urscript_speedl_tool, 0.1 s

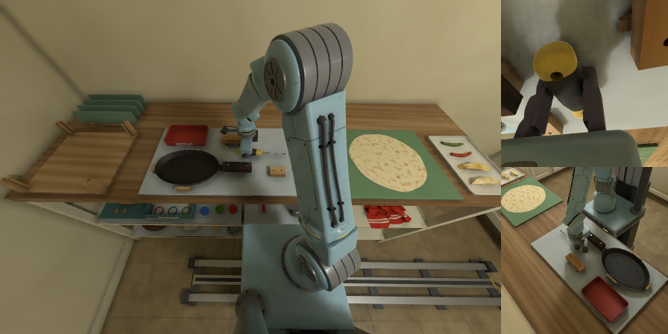R -13 548 460, 2 100 0, 3 0 100, 32. Camera 590, 0 83 55, 100 0 0

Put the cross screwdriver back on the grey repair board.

speedl(in_tool([0.002, 0.004, 0.034, -0.03, -0.06, -0.02]), a=5)
rq_move(253)
